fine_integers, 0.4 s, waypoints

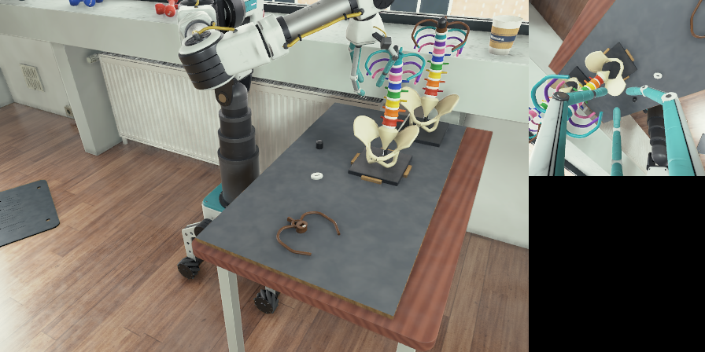R 532 -158 1042, 1 36 -93, -92 -35 -15, 42, tips 0 -27 200, 24 14 200, -24 14 200. Base. Camera 824 -1169 1451, -43 71 -55, 87 50 -4
53199,-15784,104202,-23385,15646,2840,4201,0,-2733,19972,2365,1378,19960,-2389,1363,19968,0,0,0

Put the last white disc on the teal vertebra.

46069,-19632,89286,-24782,17548,1082,4211,0,-2739,19969,2384,1361,19955,-2368,1351,19956,-11,6,0
